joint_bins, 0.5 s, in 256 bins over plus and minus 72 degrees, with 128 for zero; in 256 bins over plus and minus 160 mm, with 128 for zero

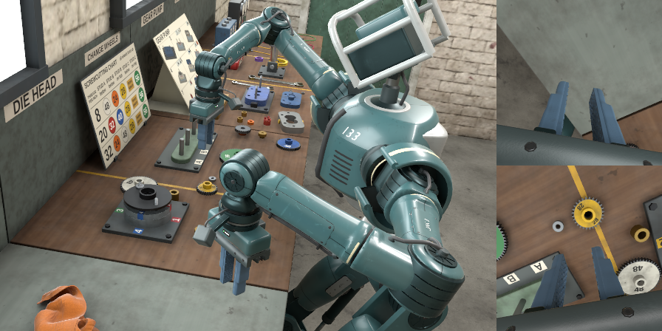R joints 133 46 -125 112 -64 78 82, 411 -210 130, 0 1 -100, 47 88 1, 29. L joints 111 74 -93 109 -79 104 -113, 394 371 151, 1 1 -100, 52 -85 0, 25. Torso joints 329. Base. Camera 511 1096 760, -15 -87 -47, -99 12 9

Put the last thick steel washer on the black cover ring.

114 142 130 141 109 125 134 68 128 128 128 128 128 128 128 59 128 128 128 128
